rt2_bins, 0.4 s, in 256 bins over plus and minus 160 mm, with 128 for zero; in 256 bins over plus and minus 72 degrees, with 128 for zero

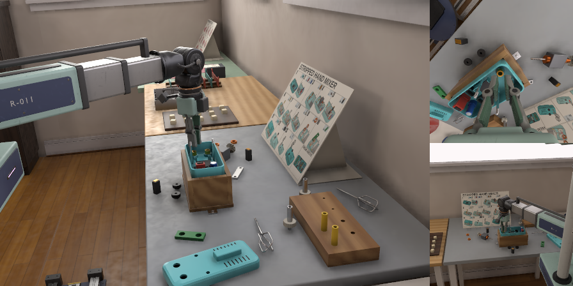R 579 356 130, 1 0 -100, 58 82 1, 12. Base. Camera 493 -791 562, 12 93 -36, 99 -14 -5

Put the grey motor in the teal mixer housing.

0 155 168 142 128 128 79 117 128 128 128
